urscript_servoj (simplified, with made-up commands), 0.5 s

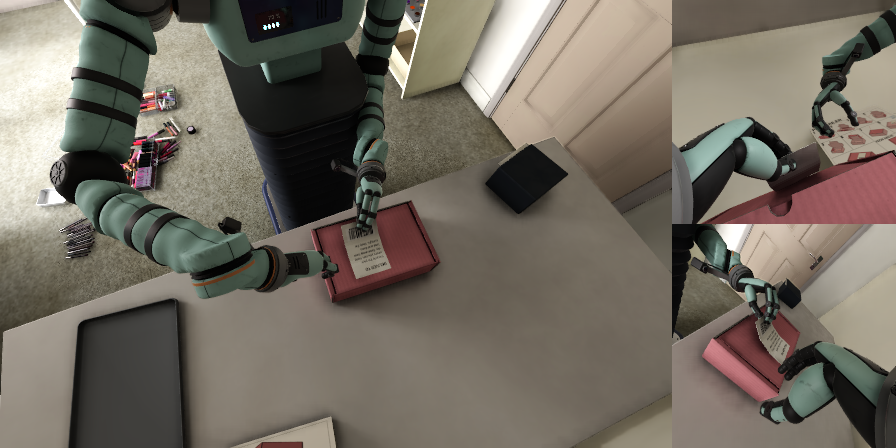R joints 53 45 -38 90 112 -86 -16, 508 -135 934, 0 0 -100, 14 99 0, 42, tips 13 12 104, 18 67 105, 4 67 105. L joints -6 -2 -26 103 -16 12 23, 440 -2 898, 74 -56 -36, -48 -7 -87, 0, tips 13 -37 103, 17 -45 105, 4 -45 105. Torso joints 271. Base. Camera 656 -141 1473, -38 15 -91, 36 93 0
right: servoj([0.9216, 0.7900, -0.6683, 1.5747, 1.9570, -1.5088, -0.2740])
right: rq_move(122)
right: set_thumb([0.013, 0.012, 0.104])
right: set_index([0.018, 0.067, 0.105])
right: set_middle([0.004, 0.067, 0.105])
left: servoj([-0.1025, -0.0316, -0.4576, 1.7901, -0.2803, 0.2145, 0.4050])
left: rq_move(255)
left: set_thumb([0.013, -0.037, 0.103])
left: set_index([0.017, -0.045, 0.105])
left: set_middle([0.004, -0.045, 0.105])
set_torso([0.271])
set_base([0.000, 0.000, 0.0000])

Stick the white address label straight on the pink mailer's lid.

right: servoj([0.9719, 0.6434, -0.7626, 1.5661, 1.6882, -1.3761, -0.0099])
right: rq_move(121)
left: servoj([-0.0793, 0.0108, -0.4952, 1.9412, -0.1200, -0.2204, 0.5680])
left: set_thumb([0.014, -0.052, 0.097])
left: set_index([0.017, -0.032, 0.099])
left: set_middle([0.004, -0.037, 0.101])
set_base([0.000, 0.000, -0.0001])
